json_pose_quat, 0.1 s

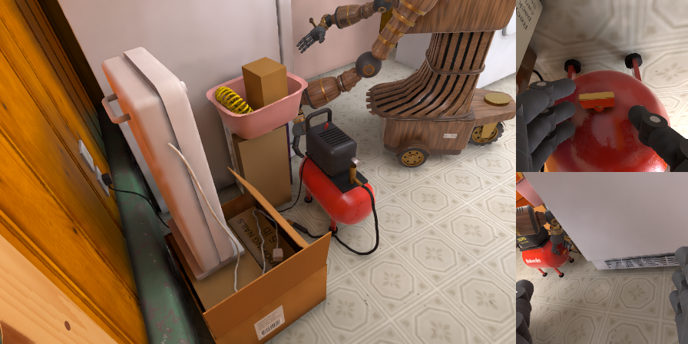R 535 -356 400, 33 91 -24, 83 -40 -39, 126, tips 0 -75 145, 23 74 147, 0 74 147, -23 74 147. L 471 346 174, -31 46 -83, -88 -46 7, 49, tips 0 34 145, 23 -33 147, 0 -33 147, -23 -33 146. Camera 323 1490 1099, 25 -71 -66, -97 -23 -13
{"right": {"position": [0.535, -0.356, 0.400], "rotation": [0.449, -0.723, -0.311, -0.423], "gripper": 0.126, "thumb": [0.000, -0.075, 0.145], "index": [0.023, 0.074, 0.147], "middle": [0.000, 0.074, 0.147], "ring": [-0.023, 0.074, 0.147]}, "left": {"position": [0.471, 0.346, 0.174], "rotation": [0.120, -0.813, 0.505, 0.264], "gripper": 0.049, "thumb": [0.000, 0.034, 0.145], "index": [0.023, -0.033, 0.147], "middle": [0.000, -0.033, 0.147], "ring": [-0.023, -0.033, 0.146]}}

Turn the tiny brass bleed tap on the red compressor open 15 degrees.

{"left": {"position": [0.472, 0.351, 0.162], "rotation": [0.120, -0.813, 0.506, 0.263], "gripper": 0.050, "thumb": [0.000, 0.035, 0.145], "ring": [-0.023, -0.032, 0.147]}}
